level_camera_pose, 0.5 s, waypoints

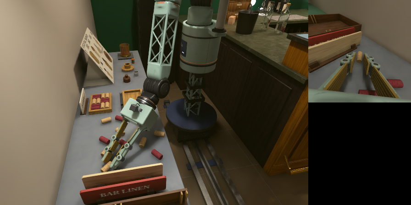R -166 592 464, -51 53 -68, -80 0 60, 31. Base. Camera 625, -1 58 81, 100 1 0
R459648366449553432420500560031 B500500500

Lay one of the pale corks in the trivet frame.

R459648366449553432420500560017
